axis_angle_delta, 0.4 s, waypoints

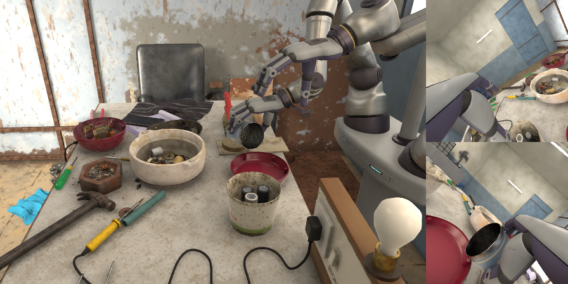R 523 -86 95, 46 -12 -88, 89 2 46, 77, tips 16 6 137, 27 98 138, 5 100 138, -16 97 134. L 538 182 330, 35 -2 -94, -94 6 -35, 106, tips 16 10 136, 28 -113 138, 6 -114 138, -17 -114 134. Camera 882 884 628, -22 -85 -48, -97 25 0

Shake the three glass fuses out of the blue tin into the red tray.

right position: 0.1 1.2 0.1; rotation: -0.99 -0.15 0.00 12.9; gripper: 6.2; thumb: 0.3 5.3 -1.2; index: -0.1 -2.7 -0.2; middle: 0.0 -2.0 -0.3; ring: -0.1 -0.8 0.0
left position: 0.0 0.0 0.0; gripper: 10.5; thumb: 0.0 -0.1 0.0; index: -0.1 0.0 0.0; middle: 0.0 0.0 0.0; ring: 0.0 0.0 0.0
